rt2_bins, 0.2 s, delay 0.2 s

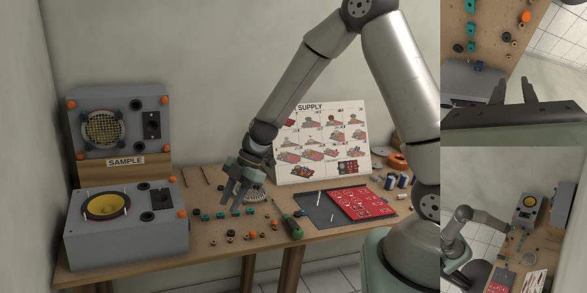R 475 -100 135, 26 38 -89, -85 52 -3, 29. Base. Camera 295 597 670, 26 -85 -45, -95 -31 4

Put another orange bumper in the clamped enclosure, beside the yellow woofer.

0 110 116 105 140 122 122 187 128 128 128
